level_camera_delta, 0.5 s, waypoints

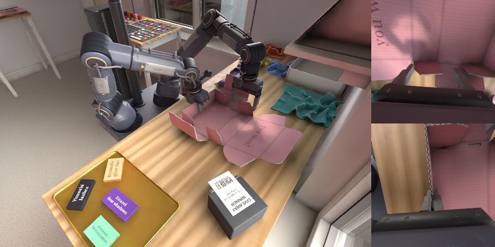R 43 582 723, 19 97 18, 72 -1 -69, 3. L 235 543 700, 1 100 -1, -72 2 70, 92. Base. Camera 606, -2 68 73, 100 3 0

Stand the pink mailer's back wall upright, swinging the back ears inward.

R500514499501500501497 L454481540502500502498 B500500500
